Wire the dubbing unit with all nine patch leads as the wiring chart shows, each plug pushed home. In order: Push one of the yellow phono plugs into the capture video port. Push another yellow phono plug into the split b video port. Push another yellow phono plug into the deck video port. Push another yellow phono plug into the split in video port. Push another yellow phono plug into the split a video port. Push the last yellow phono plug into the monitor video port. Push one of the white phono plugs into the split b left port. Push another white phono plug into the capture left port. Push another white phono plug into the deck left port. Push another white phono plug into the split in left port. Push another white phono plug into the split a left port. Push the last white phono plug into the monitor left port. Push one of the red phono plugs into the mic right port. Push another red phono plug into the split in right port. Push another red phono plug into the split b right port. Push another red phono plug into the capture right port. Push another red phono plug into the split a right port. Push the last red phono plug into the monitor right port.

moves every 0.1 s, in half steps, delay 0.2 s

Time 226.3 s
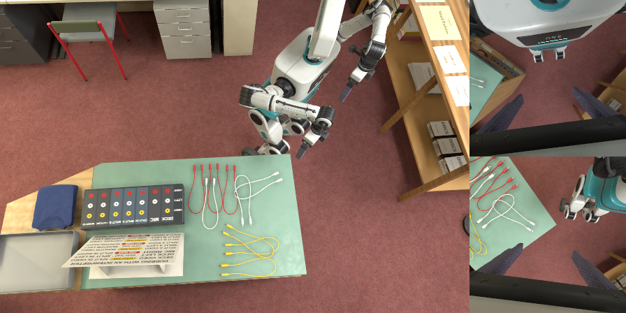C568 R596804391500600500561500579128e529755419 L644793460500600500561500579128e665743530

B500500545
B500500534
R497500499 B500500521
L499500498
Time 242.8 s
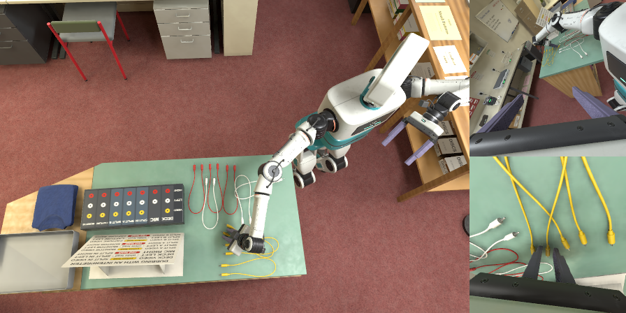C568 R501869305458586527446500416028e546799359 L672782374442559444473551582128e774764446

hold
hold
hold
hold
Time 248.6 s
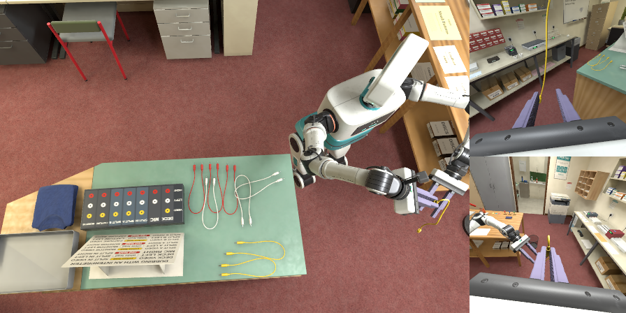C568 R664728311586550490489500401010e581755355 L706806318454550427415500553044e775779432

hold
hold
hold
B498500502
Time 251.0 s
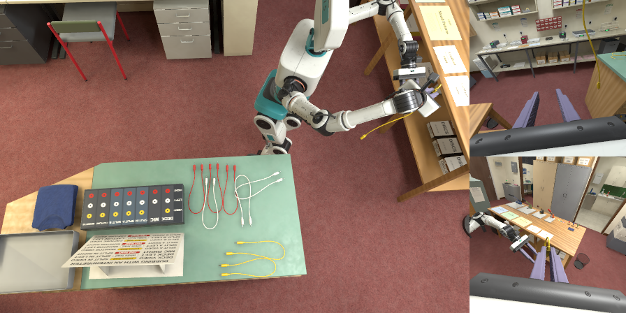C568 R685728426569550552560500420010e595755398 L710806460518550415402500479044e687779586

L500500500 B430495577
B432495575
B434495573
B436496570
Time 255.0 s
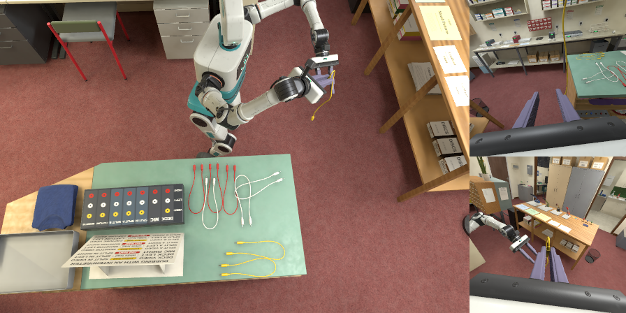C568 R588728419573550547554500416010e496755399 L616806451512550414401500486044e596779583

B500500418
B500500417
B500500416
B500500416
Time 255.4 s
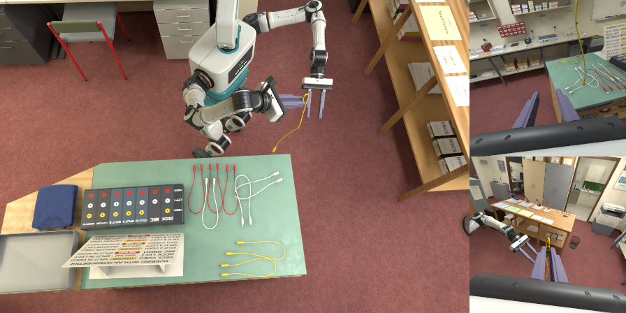C568 R555728394583550524528500404010e465755401 L591806417487550414401500515044e609779553

B500500416
B500500416
B500500417
B500500418
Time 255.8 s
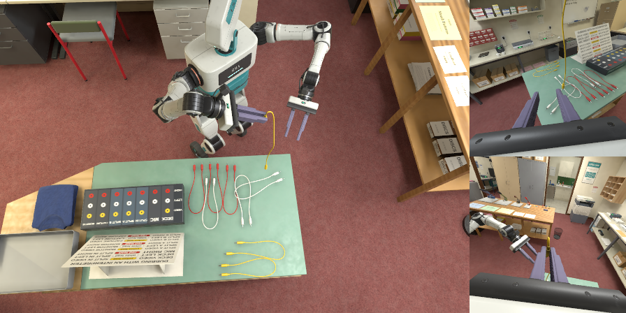C568 R525728382587550504505500400010e435755411 L565806396467550420407500538044e614779520

B500500418
B500500419
B500500422
B500500424
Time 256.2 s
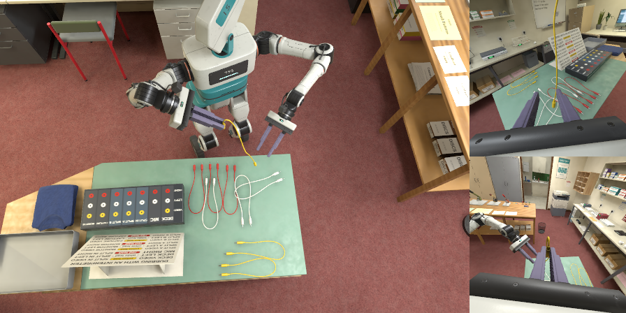C568 R489728376585550482480500402010e410755427 L532806380448550431420500560044e610779488

B500500425
B500500428
B500500431
B500500433
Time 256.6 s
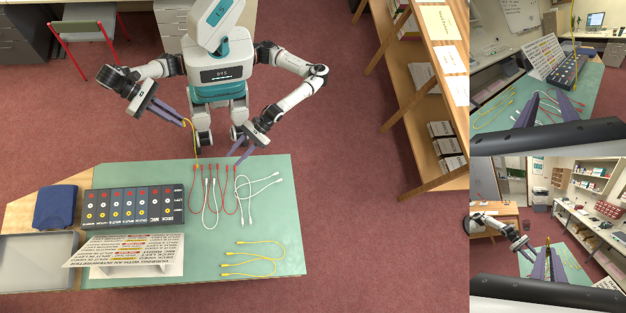C568 R456728380579549463457500410010e391755448 L498806374433550445436500577044e600779460

B500500436
B500500440
B500500444
B500500447
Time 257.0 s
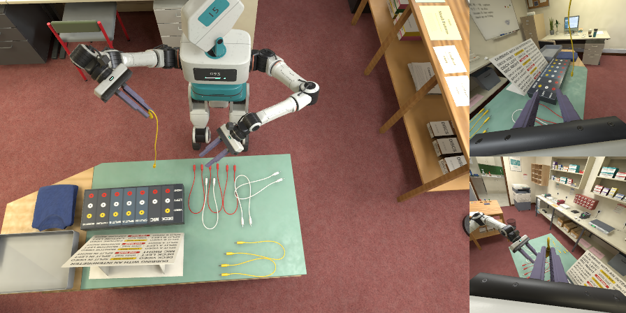C568 R429728389570550448440500420010e379755468 L469806374424550459453500588044e586779439

R503498501 B500500450
B500500455
R502500499 L503500501 B500500459
B500500463
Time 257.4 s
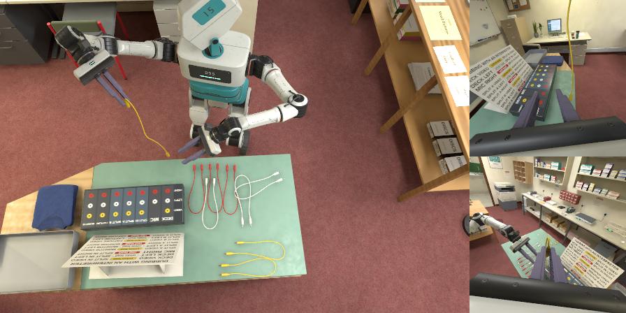C568 R410728399561550438428500430010e373755486 L447806379418550471467500594044e573779424

B500500468
B500500473
B500500477
B500500482
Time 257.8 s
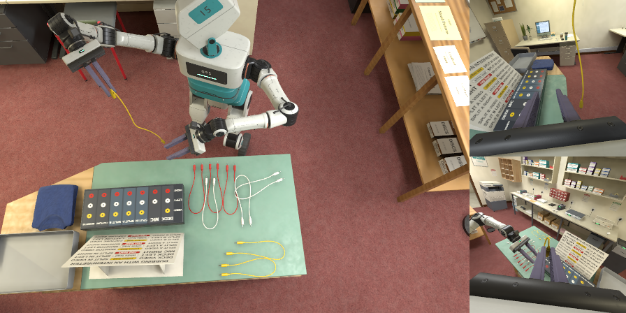C568 R398728409553550431421500439010e370755498 L432806384416550481478500597044e563779416

R502500499 L502500499 B500500487
B500500491
hold
B506500499
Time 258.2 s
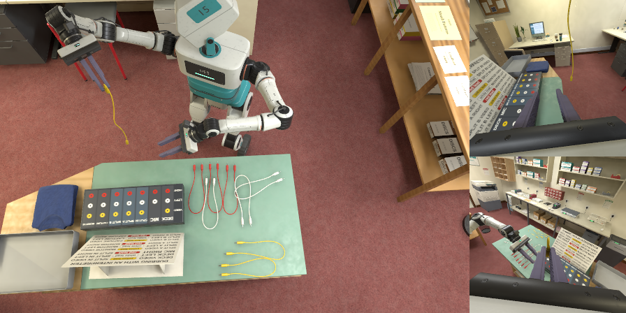C568 R394728412551550430419500442010e369755503 L427806386415550484481500598044e558779413

R502500499500498500500 B518500500
B533500500
B545500501
B553500501
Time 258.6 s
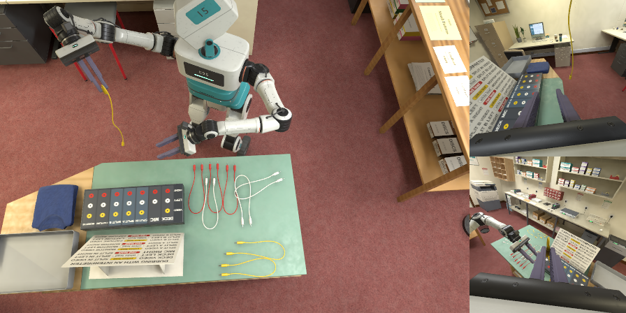C568 R390728403551549430419500441010e367755496 L424805377415550484481500598044e555779406

B557500500
B555500500
B549500500
B540500500
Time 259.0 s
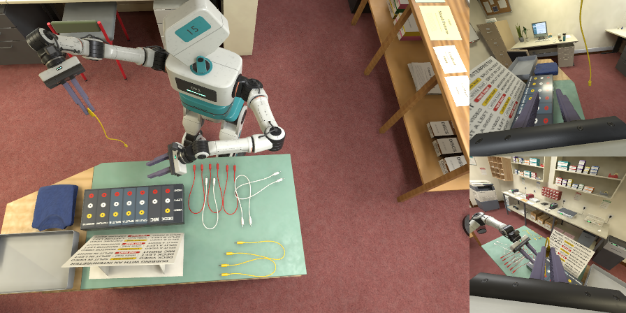C568 R382729381551550430419500441010e358755472 L416806356415550484481500598044e547779383

B528500500
B513500500
hold
hold
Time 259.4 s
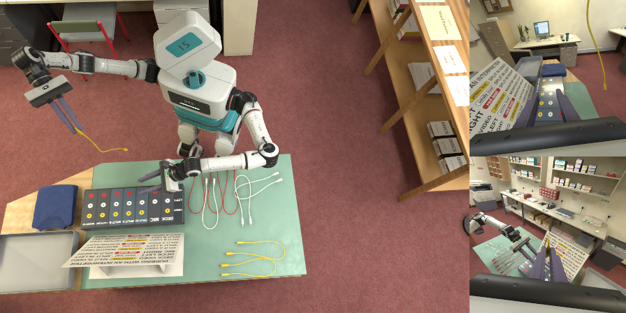C568 R377729368552550430420500441010e353755460 L411806343415550484481500598044e542779370

hold
hold
hold
hold
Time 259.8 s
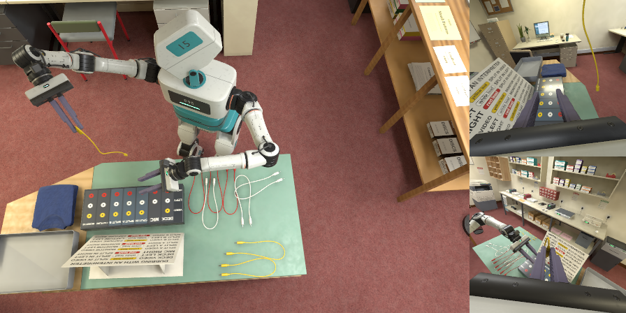C568 R378728370551550430419500441010e353755461 L412806344415550484481500598044e542779371

hold
hold
hold
hold
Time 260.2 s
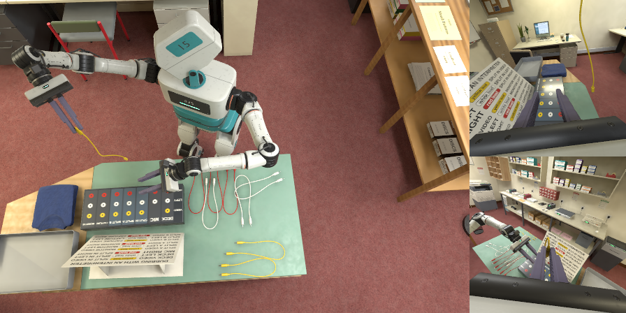C568 R378728370551550430419500441010e353755461 L412806344415550484481500598044e542779371

hold
hold
hold
hold
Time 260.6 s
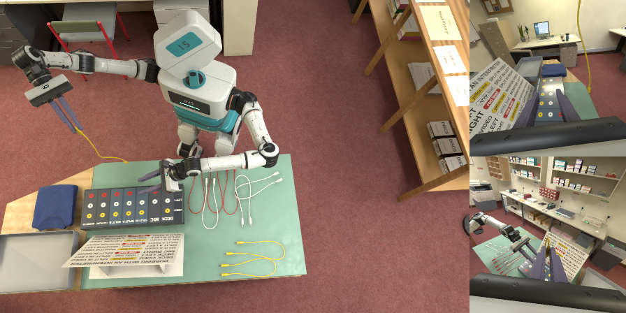C568 R378728370551550430419500441010e353755460 L412806344415550484481500598044e542779371

hold
hold
hold
hold
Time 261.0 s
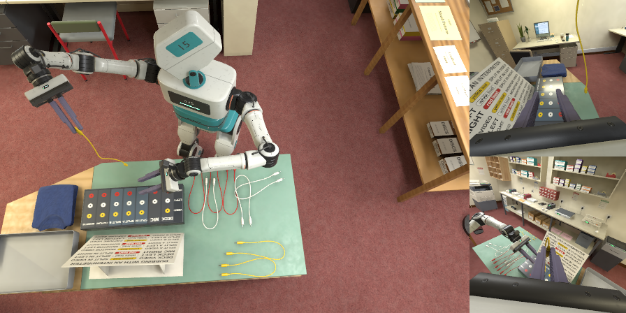C568 R378728370551550430419500441010e353755460 L412806344415550484481500598044e542779371

hold
hold
hold
hold
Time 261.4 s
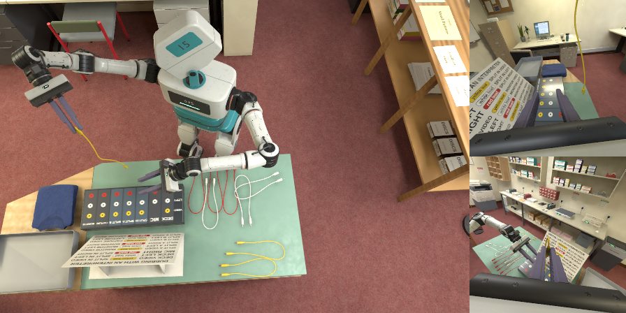C568 R378728370551550430419500441010e353755460 L412806344415550484481500598044e542779371

hold
hold
hold
hold
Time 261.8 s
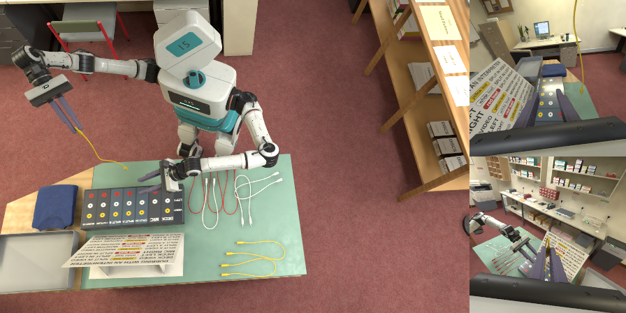C568 R378728370551550430419500441010e353755460 L412806344415550484481500598044e542779371

hold
L497500499
L489502498
L479504497
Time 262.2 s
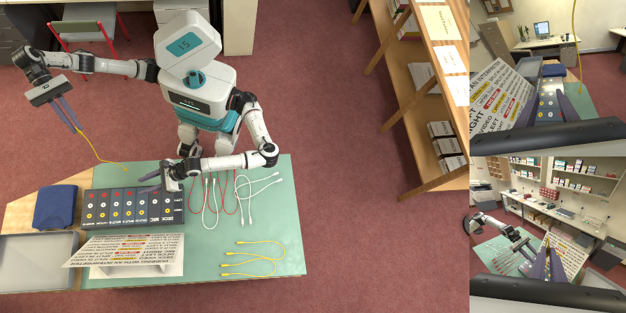C568 R378728370551550430419500441010e353755460 L411806344415550484481500598044e542779371

L468516495
L461530492
L461544492
L467550493
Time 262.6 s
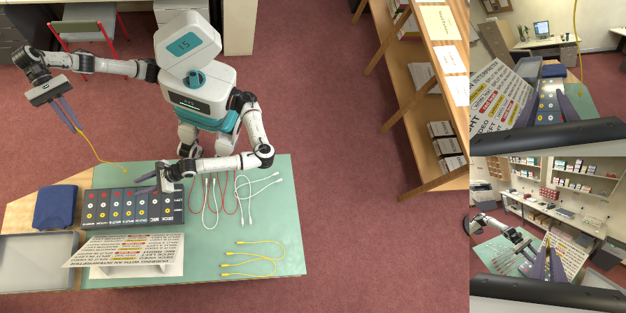C568 R378728370551550430419500441010e353755460 L405809343415550484481500598044e536780369

L476546497
L485534496
L492522498
L494512499
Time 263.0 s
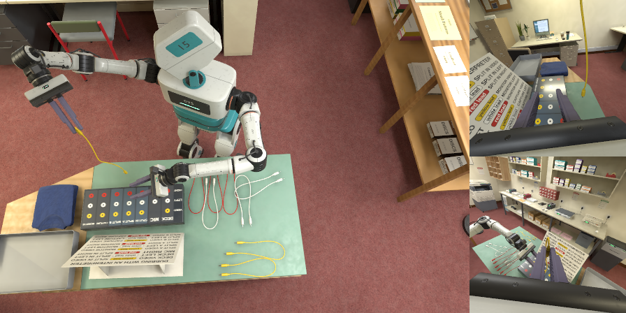C568 R378728370551550430419500441010e353755460 L399819342415550484481500598044e530784367

hold
L500502500
hold
hold
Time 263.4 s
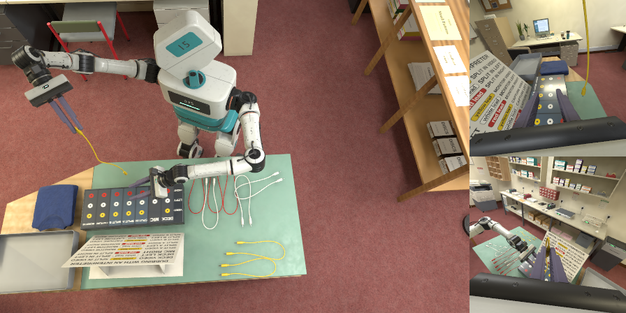C568 R378728370551550430419500441010e353755460 L398821342415550484481500598044e529784367

hold
hold
hold
hold
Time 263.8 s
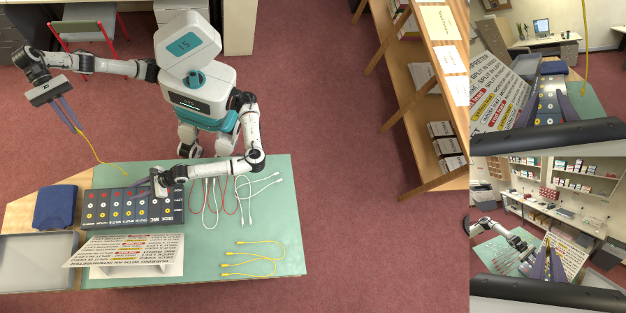C568 R378728370551550430419500441010e353755460 L398821342415550484481500598044e529784367

hold
hold
hold
hold
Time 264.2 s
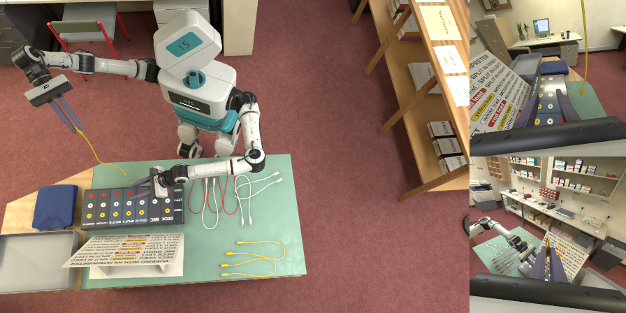C568 R378728370551550430419500441010e353755460 L398821342415550484481500598044e529784367

hold
hold
hold
hold
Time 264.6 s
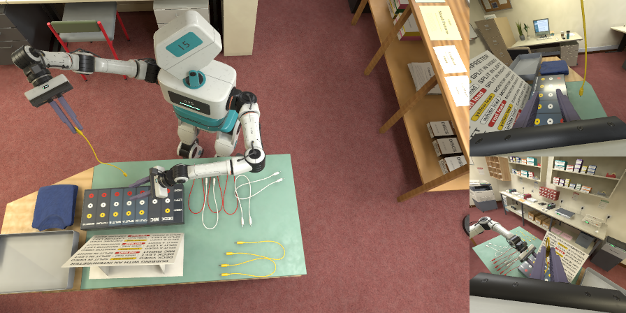C568 R378728370551550430419500441010e353755460 L398821342415550484481500598044e529784367

hold
hold
hold
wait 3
L498502516
